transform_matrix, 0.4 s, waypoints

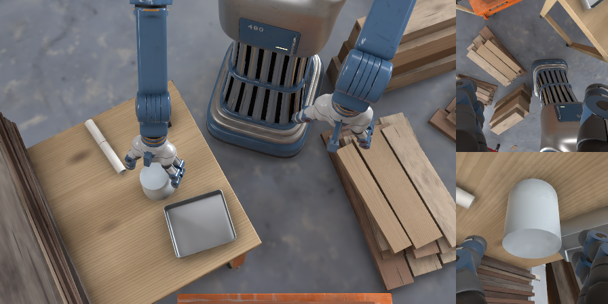R 684 -166 945, 42 1 -91, -1 100 0, 101, tips 0 -63 117, 15 61 118, -15 61 118. L 545 211 1187, 0 0 -100, 0 -100 0, 115, tips 0 72 116, 15 -71 117, -15 -71 117. Camera 925 107 2056, -29 -9 -95, -29 96 -1
right matrix: -0.909 -0.007 0.417 0.684 -0.005 1.000 0.006 -0.166 -0.417 0.003 -0.909 0.945; gripper: 0.101; thumb: 0.000 -0.063 0.117; index: 0.015 0.061 0.118; middle: -0.015 0.061 0.118
left matrix: 1.000 0.000 -0.001 0.545 0.000 -1.000 0.000 0.211 -0.001 0.000 -1.000 1.187; gripper: 0.115; thumb: 0.000 0.072 0.116; index: 0.015 -0.071 0.117; middle: -0.015 -0.071 0.117

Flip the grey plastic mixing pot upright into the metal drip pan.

right matrix: -0.908 -0.007 0.419 0.691 -0.005 1.000 0.006 -0.166 -0.419 0.003 -0.908 0.915; gripper: 0.071; thumb: 0.000 -0.047 0.116; index: 0.015 0.044 0.117; middle: -0.015 0.044 0.117
left matrix: 1.000 0.000 0.000 0.545 0.000 -1.000 0.000 0.211 0.000 0.000 -1.000 1.187
